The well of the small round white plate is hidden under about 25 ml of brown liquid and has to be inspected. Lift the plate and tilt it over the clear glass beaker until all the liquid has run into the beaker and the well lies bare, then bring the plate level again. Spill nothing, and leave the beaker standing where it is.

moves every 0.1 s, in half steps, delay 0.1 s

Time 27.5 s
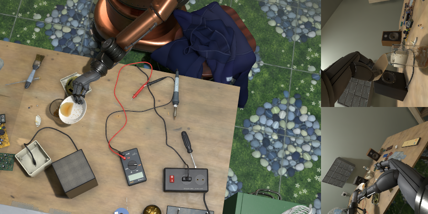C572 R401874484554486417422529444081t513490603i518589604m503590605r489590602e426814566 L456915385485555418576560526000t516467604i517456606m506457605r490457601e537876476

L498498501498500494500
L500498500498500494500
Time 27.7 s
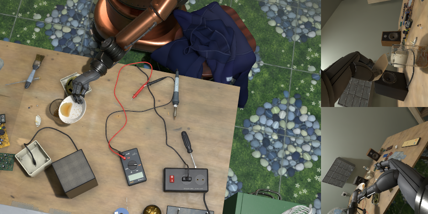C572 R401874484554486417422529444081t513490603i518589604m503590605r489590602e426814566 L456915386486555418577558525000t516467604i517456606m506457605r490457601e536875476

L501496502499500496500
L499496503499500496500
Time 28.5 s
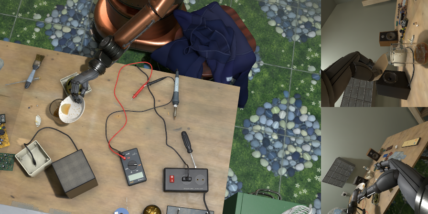C572 R401874484554486417422529444081t513490603i518589604m503590605r489590602e426814566 L455914386490554416582553524000t516467604i517456606m506457605r490457601e534872476

L500498500498500494500
L499496503497500493500
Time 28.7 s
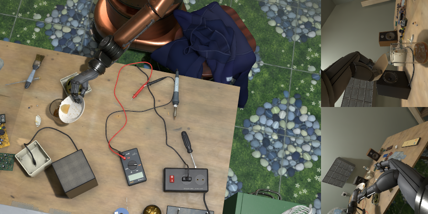C572 R401874484554486417422529444081t513490603i518589604m503590605r489590602e426814566 L455914385491553416583551523000t516467604i517456606m506457605r490457601e534872477

L497494503497500493500
L498494501496500491500
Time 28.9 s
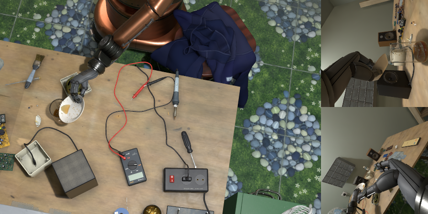C572 R401874484554486417422529444081t513490603i518589604m503590605r489590602e426814566 L455914386492553415584549523000t516467604i517456606m506457605r490457601e534871477

L498494501496500489500
L498492501497498488500
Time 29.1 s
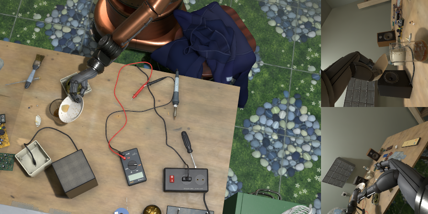C572 R401874484554486417422529444081t513490603i518589604m503590605r489590602e426814566 L455913386494552415586546522000t516467604i517456606m506457605r490457601e532870477

L496490501497498486500
L495490504493500483500
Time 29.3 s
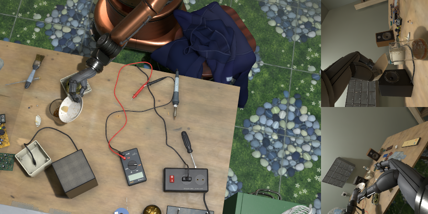C572 R401874484554486417422529444081t513490603i518589604m503590605r489590602e426814566 L455913386497551414588542522000t516467604i517456606m506457605r490457601e531869478

L495490504495500483500
L494488502495500481500
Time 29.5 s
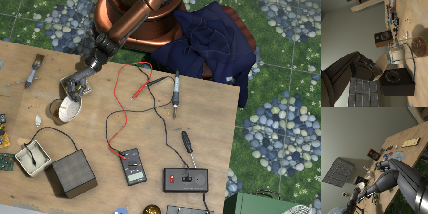C572 R401874484554486417422529444081t513490603i518589604m503590605r489590602e426814566 L454912386500549413591537521000t516467604i517456606m506457605r490457601e529867479

L494486502492500480500
L493488503494500479500
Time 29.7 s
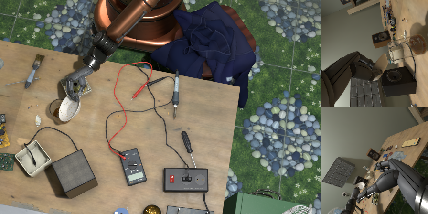C572 R401874484554486417422529444081t513490603i518589604m503590605r489590602e426814566 L454911386504547412593530520000t516467604i517456606m506457605r490457601e526865481

L493488503494498479500
L491488504493498477500
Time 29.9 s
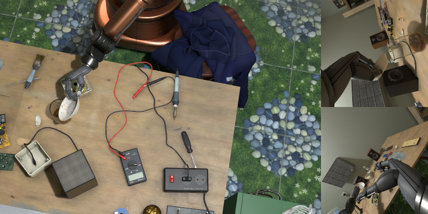C572 R401874484554486417422529444081t513490603i518589604m503590605r489590602e426814566 L453909386508545411595523520000t516467604i517456606m506457605r490457601e523863482

L491488504493500477500
L491490506494500479500e474494517
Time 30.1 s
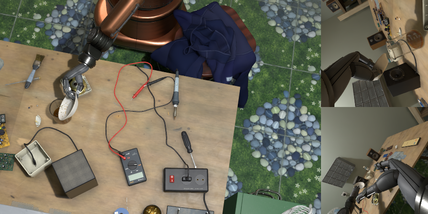C572 R401874484554486417422529444081t513490603i518589604m503590605r489590602e426814566 L452908386512542410597515519000t516467604i517456606m506457605r490457601e519861485

L491492506492500480500
L493494503493500483500
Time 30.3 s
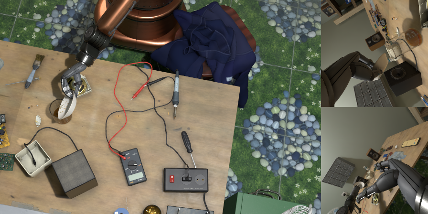C572 R401874484554486417422529444081t513490603i518589604m503590605r489590602e426814566 L451907387515538409598507519000t516467604i517456606m506457605r490457601e517861487

L493494503497500486500
L494496502496498491500
